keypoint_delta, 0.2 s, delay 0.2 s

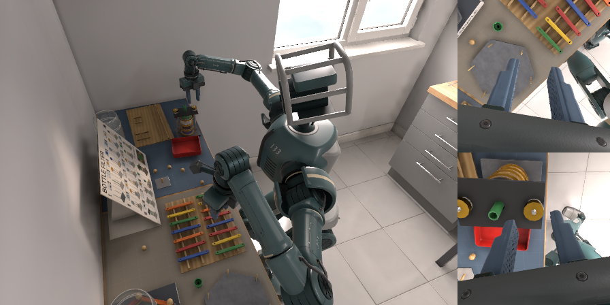R -161 769 1185, 0 100 0, 85 0 53, 36. L -14 638 447, -13 98 11, 63 0 77, 32. Base. Camera 979, 1 69 72, 100 -2 0

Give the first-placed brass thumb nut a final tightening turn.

R499532499501500500501499500 L500500500
